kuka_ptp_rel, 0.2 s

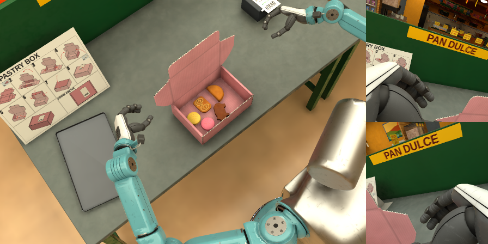R joints 60 65 -42 91 106 -42 36, 602 -285 273, 12 86 -50, 99 -14 0, 34, tips 15 23 124, 21 71 125, 5 71 125. L joints 80 64 -46 88 106 -53 46, 603 289 383, 12 -86 -50, -99 -14 0, 34, tips 15 -22 125, 21 -71 126, 4 -71 125. Torso joints 266. Base. Camera 66 491 1527, 34 -22 -91, -65 -76 -6

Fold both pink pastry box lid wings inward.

R: PTP_REL {A1 -2.58, A2 -1.31, A3 4.99, A4 0.47, A5 -2.68, A6 -2.07, A7 1.14}
R: GRIP(34.1)
L: PTP_REL {A1 -2.89, A2 -1.32, A3 5.56, A4 0.35, A5 -2.59, A6 -2.30, A7 0.89}
L: GRIP(34.3)
SET_torso({t1 -11.6})
SET_base({forward -0.1, left -0.3, turn_left 0.01})
